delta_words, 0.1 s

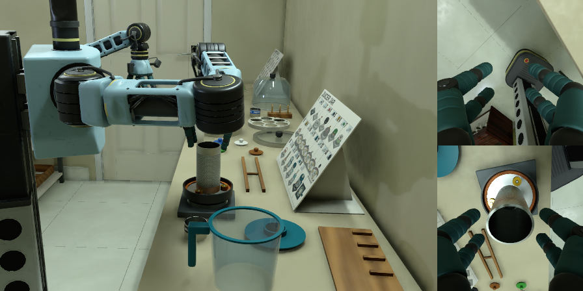R -18 333 1066, -1 100 1, -98 -1 18, 70, tips 19 -43 131, 19 43 131, -19 43 131, -19 -43 131. L -266 306 1490, 0 100 0, 74 0 -67, 42, tips 18 29 131, 19 -29 131, -19 -29 131, -19 29 131. Base. Camera 521, 1 31 95, 100 -2 0

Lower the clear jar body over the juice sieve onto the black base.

R right 2 up 23 near 16 cw 1 close 25t500513500i500487500m500487500r500513500 L right 0 open 1t500500500i500500500m500499500 B500500500
